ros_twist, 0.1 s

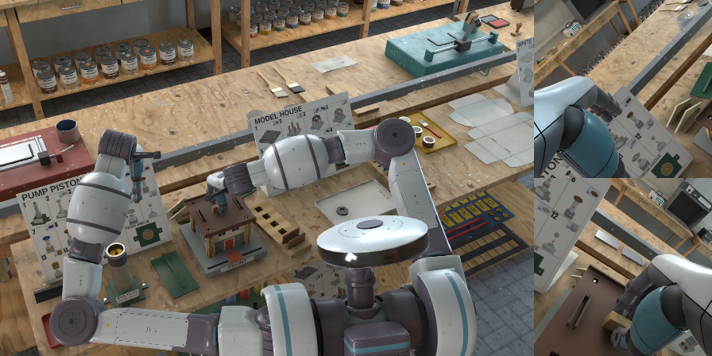R 662 296 170, 8 0 -100, 96 28 7, 12, tips 21 41 153, 34 73 155, 9 74 155. L 661 541 304, 0 0 -100, -100 0 0, 119, tips 22 14 152, 30 -130 154, 6 -130 154. Camera -663 388 1449, 74 -14 -66, -16 -99 3

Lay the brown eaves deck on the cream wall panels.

right_twist: {linear: {x: 0.000, y: 0.000, z: 0.000}, angular: {x: 0.00, y: 0.00, z: 0.00}}
right_gripper: {position: 0.015}
right_thumb: {thumb_x: 0.000, thumb_y: -0.027, thumb_z: 0.004}
right_index: {index_x: 0.000, index_y: 0.024, index_z: 0.000}
right_middle: {middle_x: 0.000, middle_y: 0.024, middle_z: 0.000}
left_twist: {linear: {x: 0.000, y: 0.000, z: 0.000}, angular: {x: 0.00, y: 0.00, z: 0.00}}
left_gripper: {position: 0.119}
left_thumb: {thumb_x: 0.000, thumb_y: 0.000, thumb_z: 0.000}
left_index: {index_x: 0.000, index_y: 0.000, index_z: 0.000}
left_middle: {middle_x: 0.000, middle_y: 0.000, middle_z: 0.000}
